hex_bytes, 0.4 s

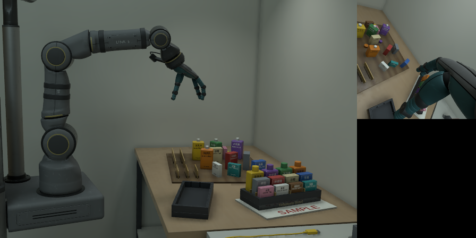R 33 153 1410, 0 100 0, 91 0 42, 81, tips 13 -10 103, 18 89 104, 3 90 105. Base. Camera 470, 0 16 99, 100 -2 0

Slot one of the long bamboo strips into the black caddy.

8128027FF7FC806800000800800800800800800800800800963BC16D8
